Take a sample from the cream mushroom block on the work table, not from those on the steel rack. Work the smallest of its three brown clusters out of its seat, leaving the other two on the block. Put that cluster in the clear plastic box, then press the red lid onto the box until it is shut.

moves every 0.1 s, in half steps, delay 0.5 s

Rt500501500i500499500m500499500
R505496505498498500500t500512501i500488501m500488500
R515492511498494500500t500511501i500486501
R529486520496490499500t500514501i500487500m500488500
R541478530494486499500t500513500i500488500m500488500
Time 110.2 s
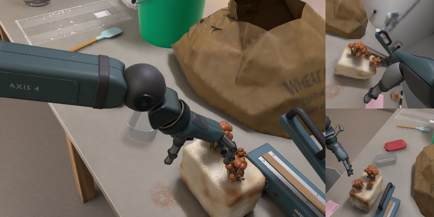C543 R525644365500600501599500514096t515488623i521606624m504606625e410580344

R549474534492484500500t500512500i500488500m500488500
R549474536492484500500t500512500i500489500m500488500
R541478530492486500500t500504500i500495500m500495500
R530484522494490499500t500503500i500497500m500495500
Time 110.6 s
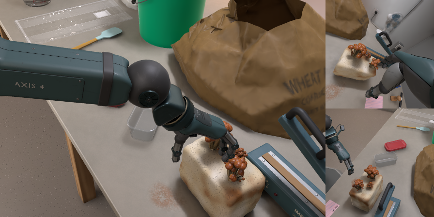C543 R528642367500600498598500518078t515500624i521591625m504594625e414582345

R515492513498494498500t500503500m500496500
R505496505t500499500m500499500
R500498502t500508499i500493499m500497499
Rt500501500i500499500m500499500
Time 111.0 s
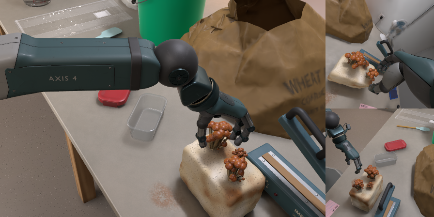C543 R538637374500600492596502529051t515514625i521578625m504581625e425590349

Rt500508499i500495499m500496499
R500500500t500499500i500503500m500500501
Rm500501500
R500502500e500490500
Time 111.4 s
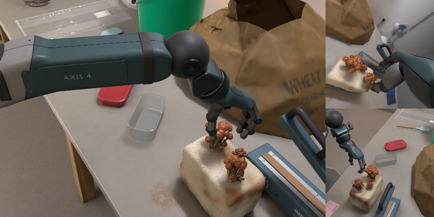C543 R541636376501600491595502532046t515516624i521576625m504578625e428593350

Re498482500
Rt500499500e498478500
Re498478500
Re500474500
Re500470500
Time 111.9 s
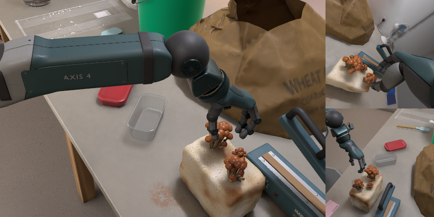C543 R541636376501600491595502532042t515519624i521575625m504576625e428593350

Re500466500
Re500464500
Re502464500
Re502464500
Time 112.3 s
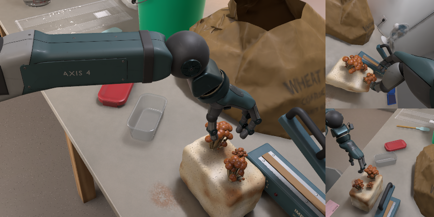C543 R541636376501600491595502532044t515517624i521576625m504577625e427587350

Re502464502
Re504464501
Re504464501
Re504464501
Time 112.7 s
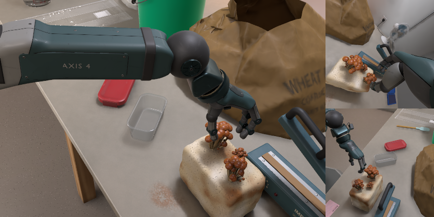C543 R541636376501600491595502532045t515517624i521576625m504577625e427579350

Re506464501
Re506464501
Re507466503
Re509468502
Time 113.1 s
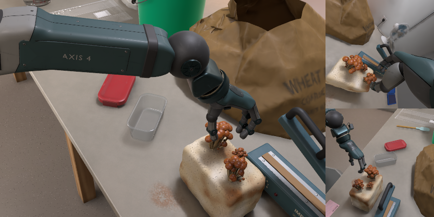C543 R541636376501600491595502532045t515517624i521576625m504577625e428572350

Re509468502
Re509468502
Re509468502
Re511468502
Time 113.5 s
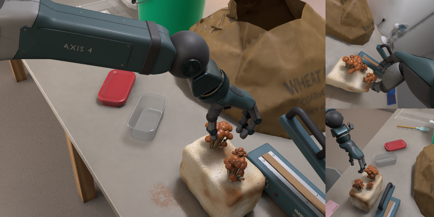C543 R541636376501600491595502532045t515517624i521576625m504577625e429564350

Re511468502
Re509472502
Re509478502
Re506482501
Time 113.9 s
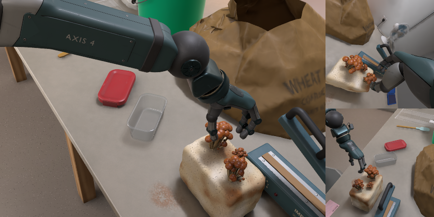C543 R541636376501600491595502532045t515517624i521576625m504577625e431557351

R500498500e504486501
Re504490501
hold
R500498500
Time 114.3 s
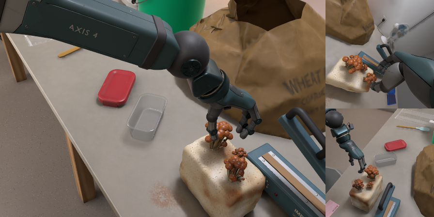C543 R541636376501600491595502532045t515517624i521576625m504577625e433551351

hold
hold
Rt500499500i500501500
R503502505497494503500
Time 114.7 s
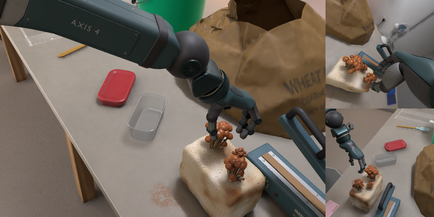C543 R541636376501600491595502532045t515517624i521576625m504577625e434549351

R507508513493488504500
R513514524487480505500
R517518531483474508500
R520524536480468511500
R524526542478462511500
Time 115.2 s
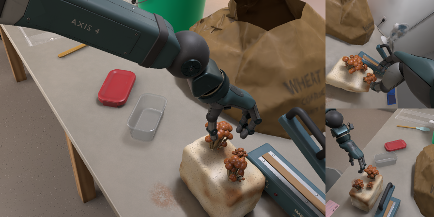C543 R541636376501600491595502532045t515517624i521577625m504577625e434549352

R523530540481464508500
R520534533485472507500
R513532520491484504500
R506526509496492501500
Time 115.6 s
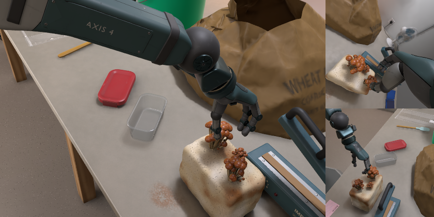C543 R544639381498598480588511547046t515517624i521577625m504577625e440558355

R503512503
R500504502500500500500
hold
hold
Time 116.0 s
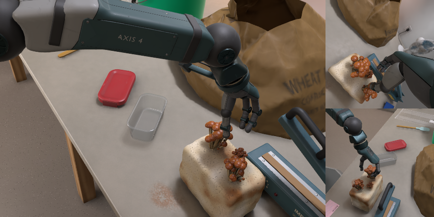C543 R548646388497594467573524564046t515517624i521577625m504577625e447573360

hold
hold
R504512499
R507526496500498500500
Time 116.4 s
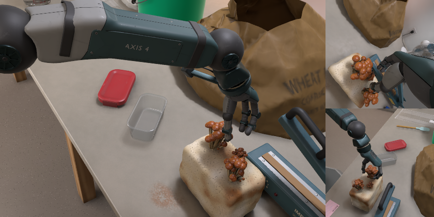C543 R549648388498594466572525565046t515517624i521577625m504577625e448575361

R509538496
R509546496500498498500
R509542494
R505534495500500500500
R503526497
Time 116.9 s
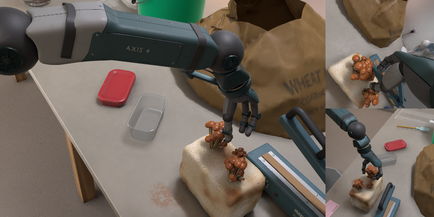C543 R549650388498594466572525565046t515517624i521577625m504577625e448576361

R502522498
R502510498
hold
R500500500
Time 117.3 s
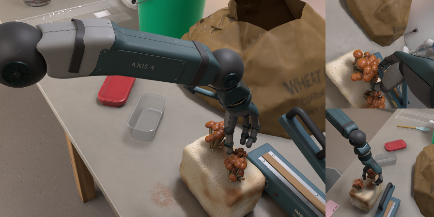C543 R551660387499594465571525565046t515517624i521577625m504577625e451583361

hold
Rt500505500i500496500m500495500
hold
Ri500496500m500495500
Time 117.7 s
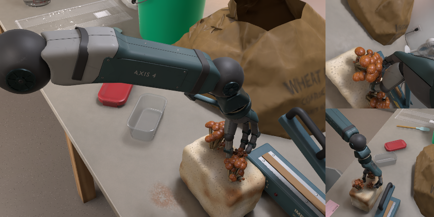C543 R552663387499594465572525565046t515517624i521577625m504577625e451585360

Rt500504500i500496500m500495500
Rm500501500
Rt500503500i500497500m500502500
Rt500504500i500497500
Ri500497500
Rt500504500i500497500
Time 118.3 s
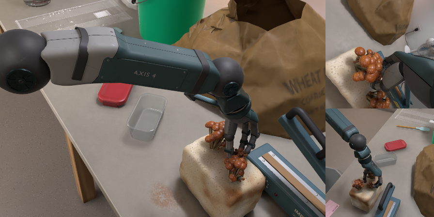C543 R552663387499594465572525565037t515521624i521573625m504573625e451585361

Rt500504500i500497500
Ri500497500
Rt500503500i500497500
Rt500504500i500497500
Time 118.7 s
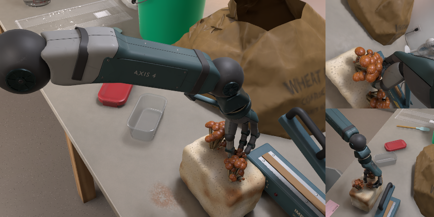C543 R552663387499594465572525565031t515525624i521569625m504573625e451585361

Rt500500499i500501500m500499500
Rt500503499i500498500m500498500
Rt500503499m500497499
Rt500504499i500497499
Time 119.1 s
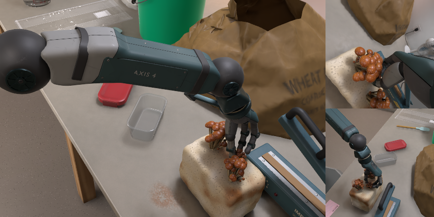C543 R552663387499594465572525565026t515529624i521566625m504573625e451585361

Rt500501501i500496500m500495500
hold
Rt500495501m500499501
Ri500496500m500503500
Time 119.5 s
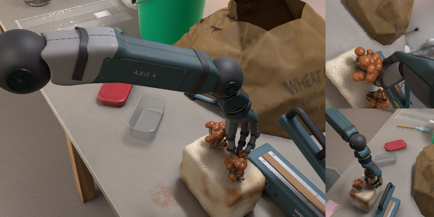C543 R552663387499594465572525565022t515531624i521564625m504572625e451585361

Ri500495500m500503500
Rt500499500
Ri500495500
Ri500495500
